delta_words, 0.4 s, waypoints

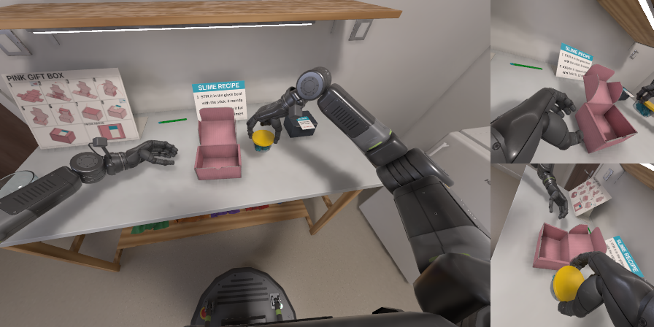R 68 377 435, 0 100 -1, -92 0 38, 72, tips 15 6 125, 24 92 125, 6 94 125, -10 42 56, -22 42 51. L -262 439 401, 89 46 6, 6 0 -100, 40, tips 15 -19 125, 21 -74 125, 4 -75 125, -13 -75 121, -28 -77 109. Base. Head -4 45. Camera 1333, 0 77 64, 100 -1 0

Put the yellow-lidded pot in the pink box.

R left 165 down 20 near 7 ccw 1 close 15t502534495i499482500m500484499r500501500l500500500 L right 0 close 1t500500500i500501501m500500500r500500500l500500500 B500500500 E500500
